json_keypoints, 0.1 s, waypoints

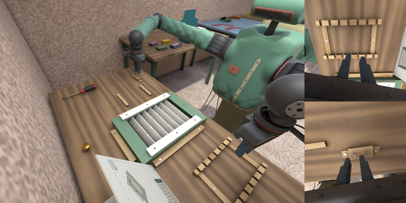R 617 -424 67, 1 0 -100, 18 -98 0, 21. L 642 295 159, 0 0 -100, 99 -16 0, 22. Camera 990 320 532, -42 -62 -67, -84 54 3
{"right": {"points": [616.0, -424.6, 186.7, 613.0, -404.0, 66.7, 620.3, -444.2, 66.6]}, "left": {"points": [641.6, 295.6, 279.1, 662.2, 291.9, 159.1, 620.9, 298.6, 159.1]}}

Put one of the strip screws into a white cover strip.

{"right": {"points": [615.8, -424.6, 182.7, 612.8, -404.3, 62.7, 620.1, -444.6, 62.6]}, "left": {"points": [641.9, 295.3, 279.1, 662.3, 291.4, 159.1, 621.1, 298.4, 159.1]}}
